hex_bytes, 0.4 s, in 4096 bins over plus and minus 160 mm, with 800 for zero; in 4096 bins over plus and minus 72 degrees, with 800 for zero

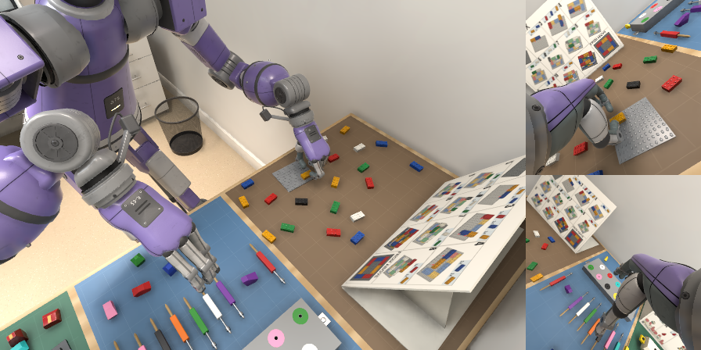R -140 430 231, 0 100 0, 85 0 -52, 96, tips 15 -12 123, 21 106 124, 4 106 125, -13 107 122. L 101 637 573, 0 100 0, -56 0 83, 10, tips 18 -29 107, 18 -64 108, 6 -43 68, -10 -41 60. Base. Camera 655, -3 75 67, 100 4 0

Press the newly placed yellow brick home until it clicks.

8008008008008008000008008008008008008008008008008008008008008077FA8007FE599F3880F7C87E780B8427EA8007EF81680180D831800800800
